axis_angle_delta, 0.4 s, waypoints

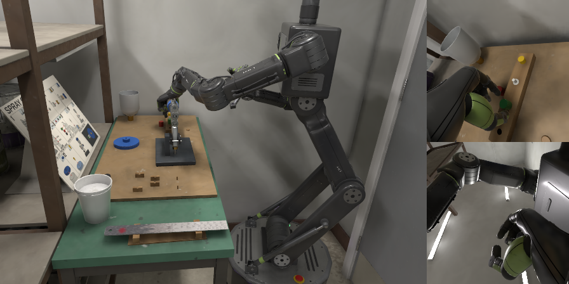R 291 -53 306, 64 30 70, -51 85 10, 5, tips 18 33 106, 18 62 108, 7 44 74, -10 40 66, -21 39 59. L 551 -71 70, -1 1 -100, -87 48 1, 18, tips 15 -24 124, 15 -70 125, 6 -43 74, -10 -40 67, -21 -39 60. Base. Camera 242 1243 534, 7 -91 -40, -99 -10 4

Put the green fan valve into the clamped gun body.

right position: 0.0 0.0 0.0; thumb: 0.1 0.0 0.0; index: 0.0 0.0 0.0; middle: 0.0 0.0 0.0; little: 0.0 0.0 0.0
left position: 0.0 0.0 -1.5; rotation: -0.19 -0.98 0.02 0.2; gripper: 1.8; thumb: 0.0 0.0 0.0; index: 0.0 0.0 0.0; middle: -0.1 0.0 0.0; ring: -0.1 0.0 0.0; little: 0.0 0.0 0.0
